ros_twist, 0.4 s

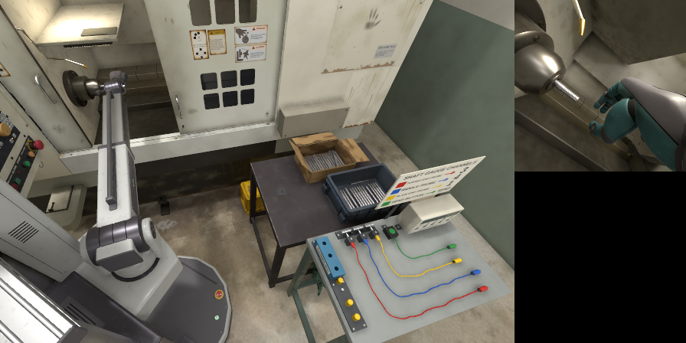R 696 749 290, 42 43 -80, 54 59 60, 24, tips 15 28 122, 24 67 123, 6 67 123, -8 31 78, -18 32 70. Base. Camera -45 -477 1020, 58 28 -76, 47 -88 3

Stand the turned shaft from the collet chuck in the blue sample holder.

twist: {linear: {x: 0.037, y: 0.010, z: -0.007}, angular: {x: 0.03, y: 0.01, z: -0.07}}
gripper: {position: 0.024}
thumb: {thumb_x: 0.000, thumb_y: 0.000, thumb_z: 0.000}
index: {index_x: 0.000, index_y: 0.000, index_z: 0.000}
middle: {middle_x: 0.000, middle_y: 0.000, middle_z: 0.000}
ring: {ring_x: 0.000, ring_y: 0.000, ring_z: 0.000}
little: {little_x: 0.000, little_y: 0.000, little_z: 0.000}
cmd_vel: {linear: {x: 0.000, y: 0.000}, angular: {z: 0.000}}
